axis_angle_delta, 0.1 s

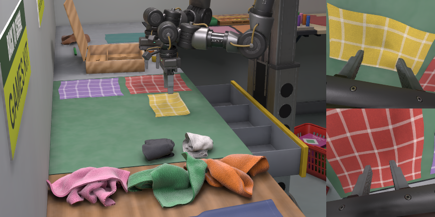R 340 -225 875, 4 -1 -100, 97 -23 4, 36. L 388 62 866, -1 0 -100, -22 -97 0, 66. Base. Camera 1101 1709 1437, -36 -87 -34, -92 39 -1

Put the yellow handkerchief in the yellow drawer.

right position: 0.0 0.0 0.0
left position: 0.2 0.1 -2.0; rotation: -0.04 -1.00 0.00 0.5
base: 0.0 0.0 0.0
